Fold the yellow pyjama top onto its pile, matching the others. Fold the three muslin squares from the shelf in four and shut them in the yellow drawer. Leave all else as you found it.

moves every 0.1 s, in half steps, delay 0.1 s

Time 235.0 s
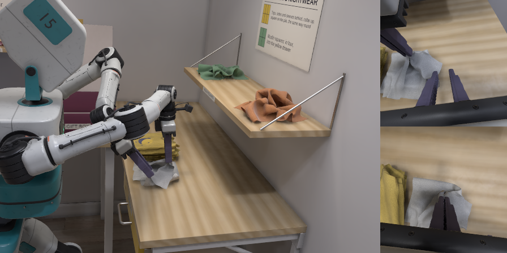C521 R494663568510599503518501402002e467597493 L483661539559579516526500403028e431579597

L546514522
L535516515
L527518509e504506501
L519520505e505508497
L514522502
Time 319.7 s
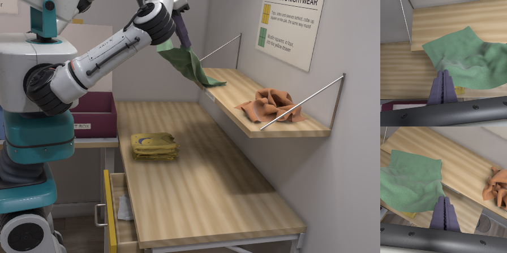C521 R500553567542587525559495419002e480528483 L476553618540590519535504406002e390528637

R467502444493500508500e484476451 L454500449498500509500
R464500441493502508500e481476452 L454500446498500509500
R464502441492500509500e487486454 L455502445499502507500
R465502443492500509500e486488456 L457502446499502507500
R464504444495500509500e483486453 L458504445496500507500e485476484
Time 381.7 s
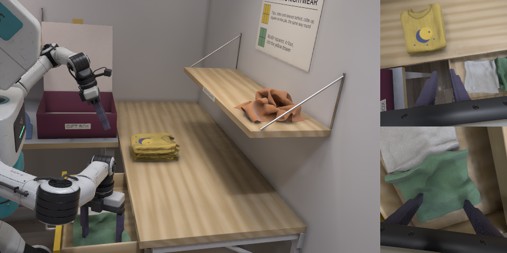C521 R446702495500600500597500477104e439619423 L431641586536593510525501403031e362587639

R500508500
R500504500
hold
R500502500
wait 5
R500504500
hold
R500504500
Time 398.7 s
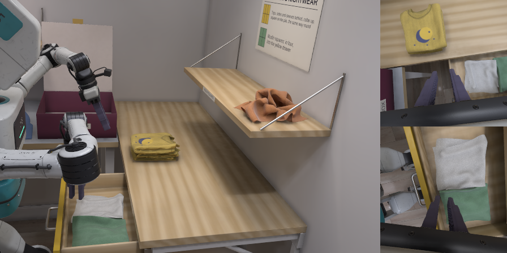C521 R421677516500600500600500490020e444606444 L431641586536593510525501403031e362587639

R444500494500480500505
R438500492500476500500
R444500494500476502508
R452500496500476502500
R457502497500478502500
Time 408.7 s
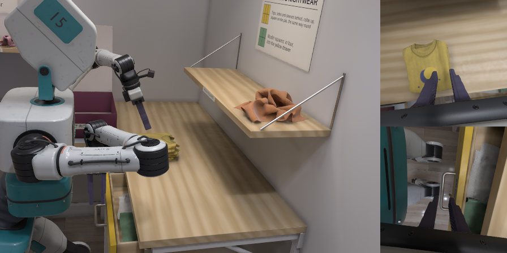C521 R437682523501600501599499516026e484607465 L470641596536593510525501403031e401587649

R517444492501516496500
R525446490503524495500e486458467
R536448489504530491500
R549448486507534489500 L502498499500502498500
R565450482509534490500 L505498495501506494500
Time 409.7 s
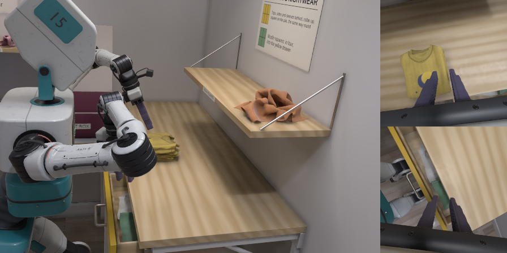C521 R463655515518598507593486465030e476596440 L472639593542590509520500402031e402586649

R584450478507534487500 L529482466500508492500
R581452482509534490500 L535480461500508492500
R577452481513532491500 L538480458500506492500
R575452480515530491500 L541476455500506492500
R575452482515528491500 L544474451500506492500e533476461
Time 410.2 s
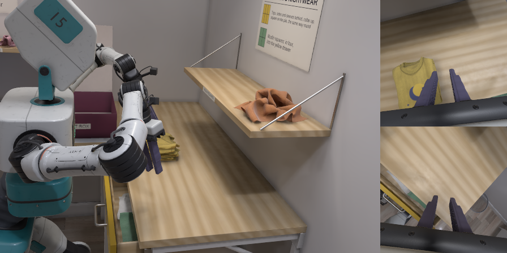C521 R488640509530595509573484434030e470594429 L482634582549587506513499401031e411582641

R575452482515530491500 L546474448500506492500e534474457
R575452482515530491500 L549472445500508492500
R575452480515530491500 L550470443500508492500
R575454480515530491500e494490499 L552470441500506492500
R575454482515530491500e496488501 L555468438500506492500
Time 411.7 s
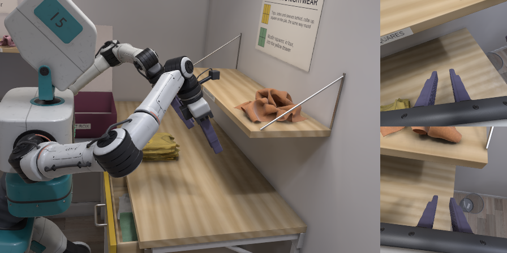C521 R530614499548587512525500403030e469590430 L511617550562579500501500400031e431573613

R500472502e499470498 L500472500e498466500
R500462502e500460500 L498462500e500458500
R500456500e500456502 L498456500e500458500
R500446500e499454504 L500446500e499456498
R500450500e500456502 L500450500e499458498
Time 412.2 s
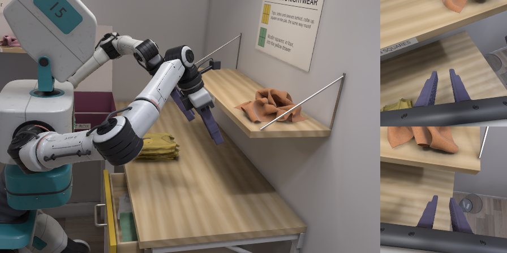C521 R530606499549587512525500403030e469582430 L511608550562579500501500400031e431565613

R500458500e500460500 L500458500e500458500
R500462500e500460498 L500462500e500458500
R500460500e500458500 L500460500e500458500
R500462500e500460500 L500460500e500460500
R500460500e500460500 L500460500e500460500
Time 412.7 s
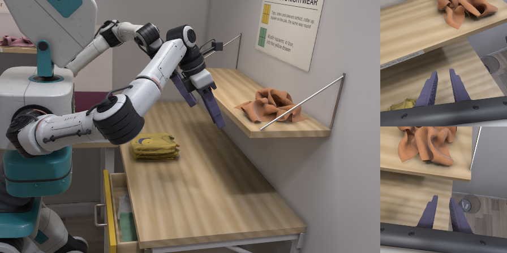C521 R529593499548587512525500403030e469570431 L511596550562579500501500400031e430553613

R500460500e500460500 L500460500e500460500
R500458500e500460500 L500460500e500460500
R500460500e500460500 L500460500e500460500
R500462500e500460500 L500462500e500460500
R500462500e500460500 L500462500e500460500
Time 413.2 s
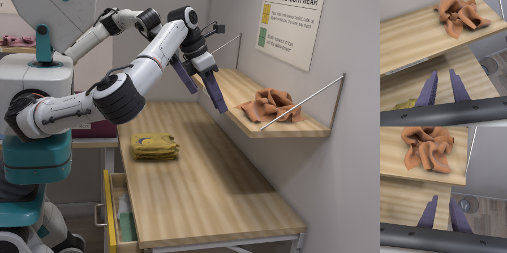C521 R529581499548587512525500403030e469557431 L511584550562579500501500400031e430540613

R500462500e500462500 L500462500e500460500
R500460500e500462500 L500460500e500460500
R500462500e500462500 L500462500e502462500
R500468500e500464498 L500468500e501462502
R500480500e499472496 L500480500e501470502
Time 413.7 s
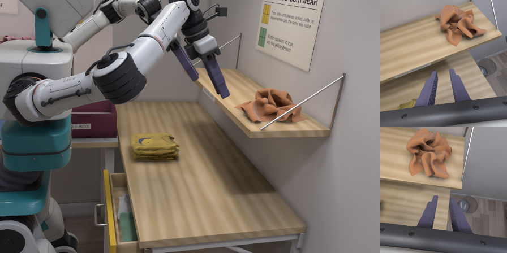C521 R529571499549587512525500403030e469547430 L511573550562579500501500400031e430529613

R500492500e499486496 L500492500e501486502
hold
L502498500
hold
hold
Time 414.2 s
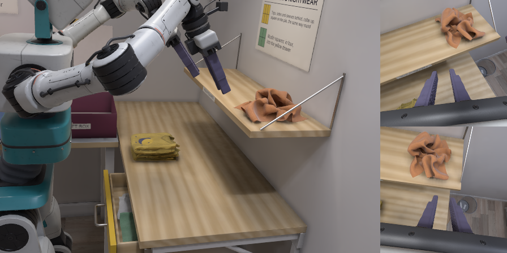C521 R530569499548587512525500403030e469545430 L511572550562579500501500400031e431528613

R501496488500496500500 L527500482500500498500
R500494475500494500500 L555500465
R502494469500492500500 L563504456501500496500
R501494471500492500500 L560504460
R500492477500492500500 L556506469499500496500
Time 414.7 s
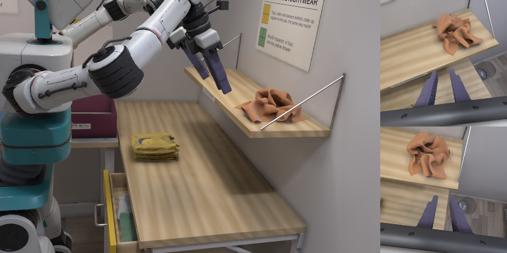C521 R530568494548587515529500404030e467546425 L522572543563578501501500400031e438530602

R499494481500492500500 L553508472500500494500
R500496484500494500500 L550510476500500494500
R502498486500494500500 L545508479500500494500
R501498490500492500500 L541510486
R500498494500492500500 L536512489499500496500
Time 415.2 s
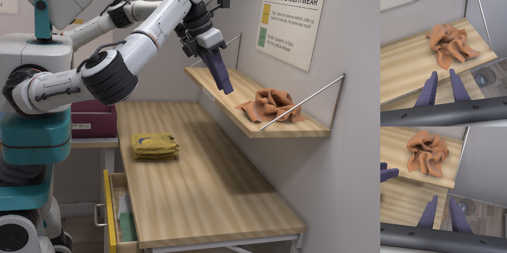C521 R530567489547586518536500407030e465548422 L536575536566575501501500400031e443535591

L533516494
L530520497
L527526499
R500500500 L525534500
L523538500
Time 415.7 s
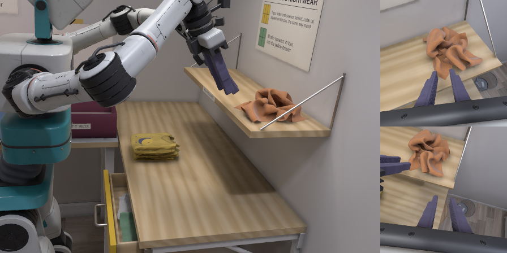C521 R530567489546586519539500408030e465548422 L544580535567575501501500400031e446541587

L518538501
L512522503
hold
hold
hold
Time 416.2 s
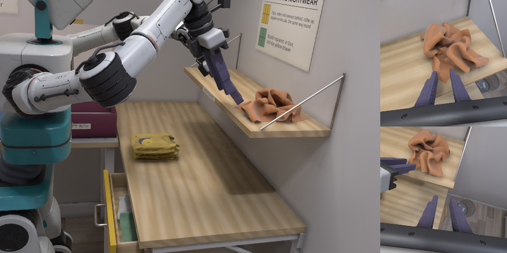C521 R530567489546586519539500408030e465548422 L547587535567574501501500400031e448543586

L506504500
L513508499
L515510500
L515508500
L515508500
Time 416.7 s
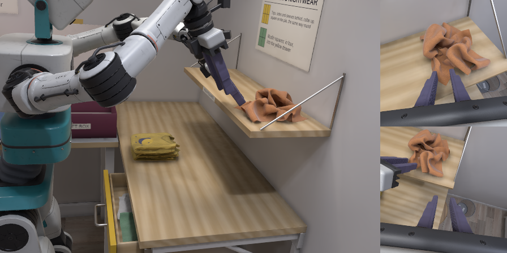C521 R530567489546586519538500408030e465548422 L550588535567574501501500400031e449546584

L514508502
hold
L502502500500500498497
L500500500500500498509
hold
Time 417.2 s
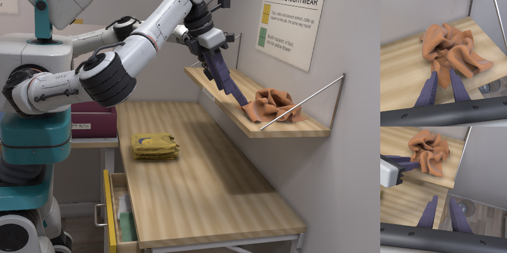C521 R530567489546586519539500408030e465548422 L552590536567574501501500400031e449547583

hold
hold
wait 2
L500502498
L500506498
L500512500
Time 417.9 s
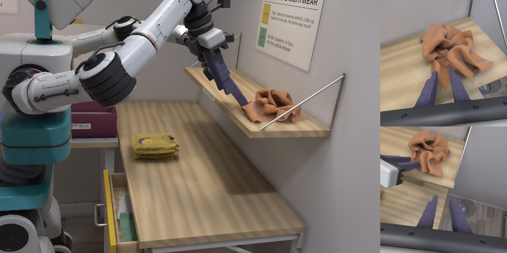C521 R530567489546586519539500408030e465548422 L552590535567574501501500400030e449547583

L500514502
L500514500
hold
hold
L500512500
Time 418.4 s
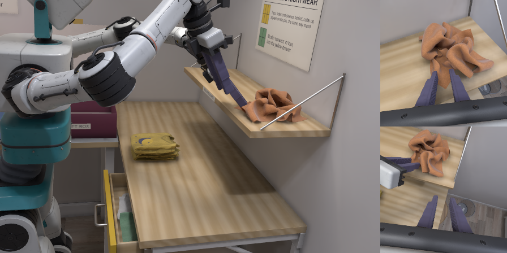C521 R529567489546586519539500408030e465548422 L552591535568573501501500400030e449547584

hold
hold
L500510500
hold
hold
L500510500501500502493
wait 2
L500510500500500502504
hold
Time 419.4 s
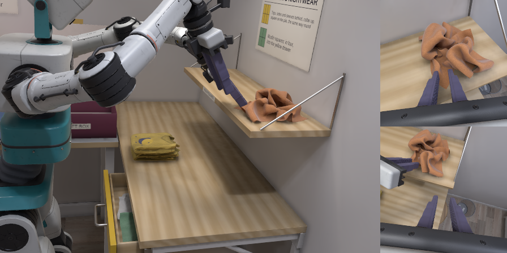C521 R529567489546586519538500408030e465548422 L552591535568573501501500400023e449547584

hold
L500510502501500502496
hold
L500510500501500502495
hold
hold
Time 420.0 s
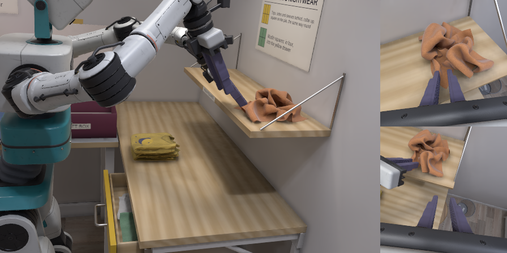C521 R529567489546586519539500408030e465548422 L552591535568573501501500400019e449547583

hold
L500510502500500502494
hold
hold
hold
L501510502501500504496
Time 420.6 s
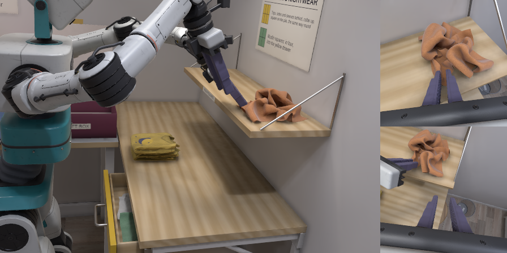C521 R529567489546586519539500408030e465548422 L552591535568573500501500400013e449547584

hold
hold
L500512500
L500512500502500500495
L500510500
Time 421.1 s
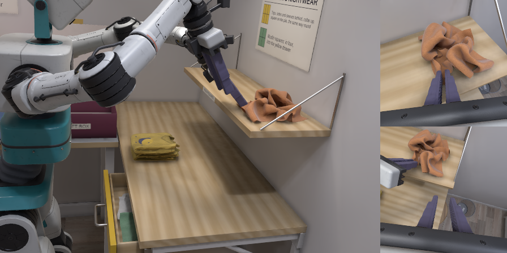C521 R529566489546586519539500408030e465548422 L552591535568574500501500400002e449547583

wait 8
L500512500
hold
hold
L500510500
hold
hold
hold
hold
hold
hold
L500512500
hold
hold
L500510500
hold
hold
hold
hold
hold
L500512500
hold
hold
L500510500
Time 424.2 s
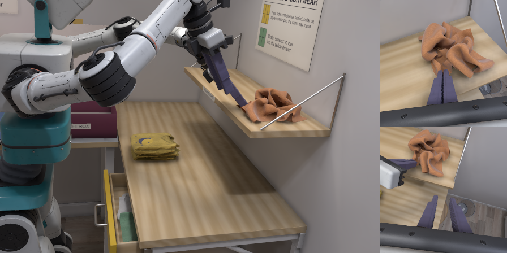C521 R529567489546586519539500408030e465548422 L552591535568573501501500400002e449547583

hold
hold
hold
hold
hold
L500512500
hold
hold
L500510500
hold
hold
hold
hold
hold
L500512500
hold
hold
L500510500
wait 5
L500492502
L497480503
L495470505
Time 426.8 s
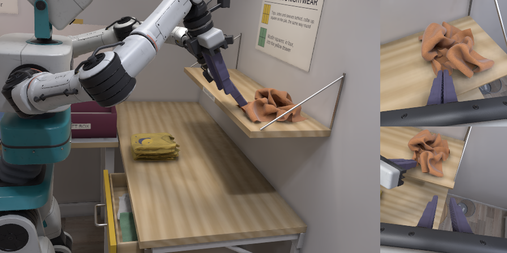C521 R530567489546586519539500408030e465548422 L552590536567574501501501400002e449546583

L492464506500500502500
L491458512501504504500
L489458518502506507500
L486454529504506507500
L482450537504508507500
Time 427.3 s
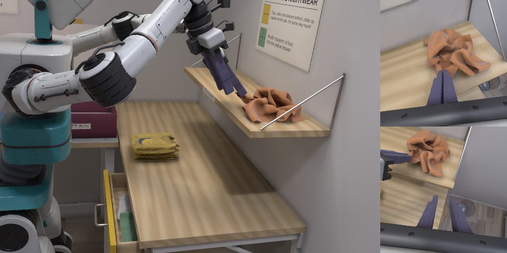C521 R530567489546586519539500408030e465548422 L549579539565576500498502400002e447542584

L481452543504508507500
L480456546504508507500
L480462546504506509500
L480466546504506507500
L481474543504508507500
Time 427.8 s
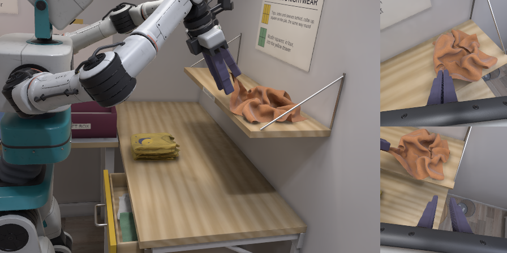C521 R530567489546586519539500408030e465548422 L544567551559581498490505401002e444536591

L480478544505508505500
L480480544505508505500
L480482544505508505500
L482484545504508507500
L482486547505508505500
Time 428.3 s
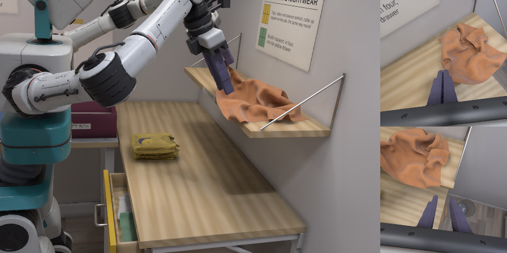C521 R530567489546586519539500408030e465548422 L538561563555584497482508402002e441534599

L482488547505508505500
L481490549505506505500
L481492551505506505500
L482496547505508505500
L490498530
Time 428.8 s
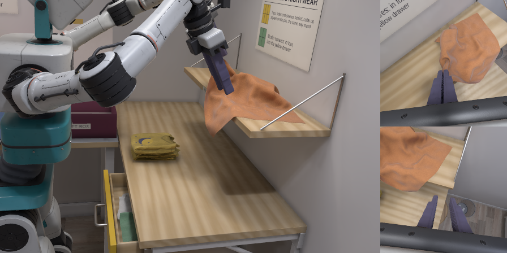C521 R530567489546586519539500408030e465548422 L534558575551586497475511404002e438533606

L498500510501502502500
hold
hold
hold
hold
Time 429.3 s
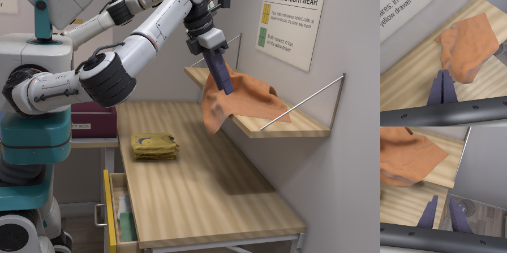C521 R530567489546586519538500408030e465548422 L532558579549587497473512405002e438533607

hold
hold
hold
hold
hold
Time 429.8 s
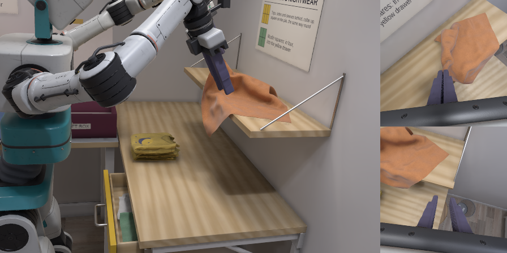C521 R530567489546586519539500408030e465548422 L532558579549587497473512405002e438533607

hold
hold
hold
hold
hold
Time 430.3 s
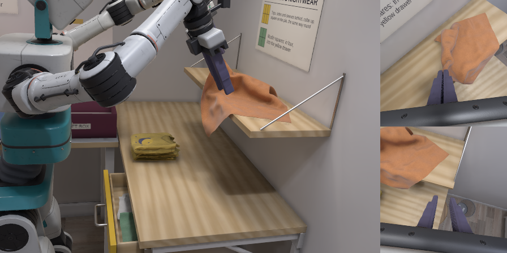C521 R530567489546586519539500408030e465548422 L532558579549587497473512405002e438533607

hold
hold
hold
hold
R490518506501502494506
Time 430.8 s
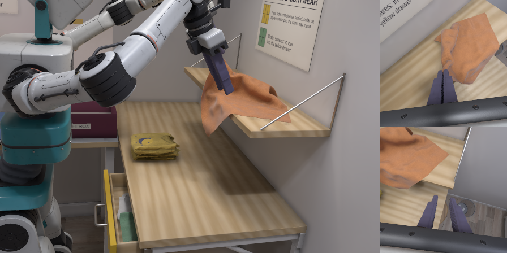C521 R530567489546586519539500408030e465548422 L532558579549587497473512405002e438533607

R479536511505504489511
R476542514505504487500
R477542517505504487510
R480542522505504487500
R481542524505502487504
